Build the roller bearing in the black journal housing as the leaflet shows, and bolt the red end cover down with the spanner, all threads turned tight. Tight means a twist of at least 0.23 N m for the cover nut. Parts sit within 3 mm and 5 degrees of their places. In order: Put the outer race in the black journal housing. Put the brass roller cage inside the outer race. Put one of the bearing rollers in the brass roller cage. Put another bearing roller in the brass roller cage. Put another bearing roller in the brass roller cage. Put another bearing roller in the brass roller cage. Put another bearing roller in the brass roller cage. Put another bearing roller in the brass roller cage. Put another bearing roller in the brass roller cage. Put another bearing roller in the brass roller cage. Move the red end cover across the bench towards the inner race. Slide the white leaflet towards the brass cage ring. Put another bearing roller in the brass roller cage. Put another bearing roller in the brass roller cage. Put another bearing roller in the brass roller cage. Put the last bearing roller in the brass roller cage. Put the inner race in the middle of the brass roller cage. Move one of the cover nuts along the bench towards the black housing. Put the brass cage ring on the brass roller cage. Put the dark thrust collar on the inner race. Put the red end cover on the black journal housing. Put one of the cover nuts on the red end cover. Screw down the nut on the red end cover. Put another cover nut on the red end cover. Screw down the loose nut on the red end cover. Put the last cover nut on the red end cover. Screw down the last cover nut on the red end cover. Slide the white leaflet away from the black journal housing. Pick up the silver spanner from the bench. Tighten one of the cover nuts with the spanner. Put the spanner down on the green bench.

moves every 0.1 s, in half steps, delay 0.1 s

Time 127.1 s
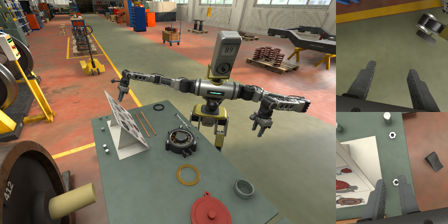C535 R401659517464591479451500587020e475635566 L638665430501600500491500600050e704627453

R463500481
R478498489
hold
hold
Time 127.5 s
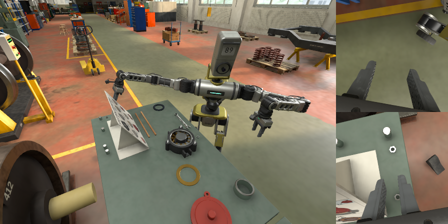C535 R394659514464591479452501588020e471633562 L638665430501600500491500600050e704627453

hold
R504500495
R509500491
R515498486501502502500
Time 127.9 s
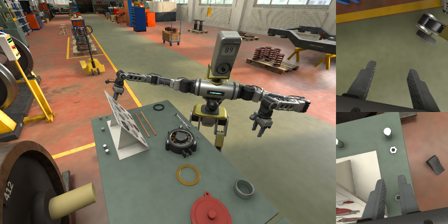C535 R395658513463591479452500588020e472633562 L638665430501600500491500600050e704627453

R522496477
R524498472
R520500469
R518500466
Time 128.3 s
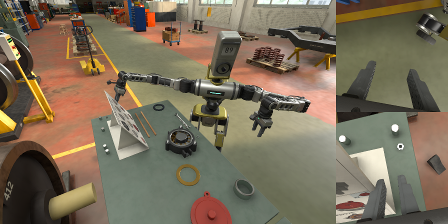C535 R400658508462591480453500588020e472633562 L638665430501600500491500600050e704627453

R519500463
R519500463
R519500463
R520500465
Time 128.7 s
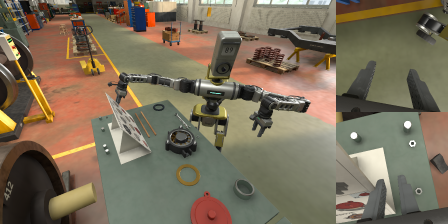C535 R404658500462591480453500588020e471632561 L638665430501600500491500600050e704627453

R520500465e495506489
R518500464
R517500462
R518500469
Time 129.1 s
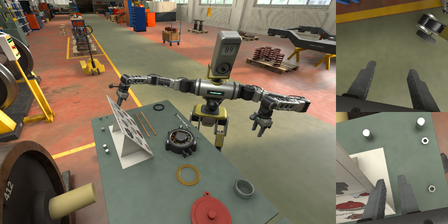C535 R408658492462591480453500588020e469632558 L638665430501600500491500600050e704627453

R515500472
R510500484
R505500493
hold
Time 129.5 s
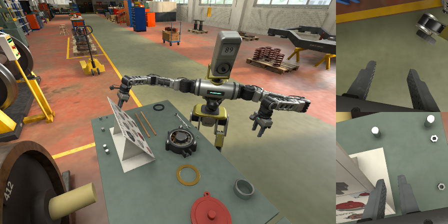C535 R410658488463591480453500588020e468632556 L638665430501600500491500600050e704627453

hold
R502500495
R505500488
R512500476
R518500466
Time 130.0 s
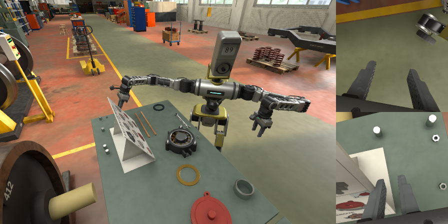C535 R411658486463591480453500588020e467631555 L638665430501600500491500600050e704627453

R520500460
R522500460
R522500460
R520500460
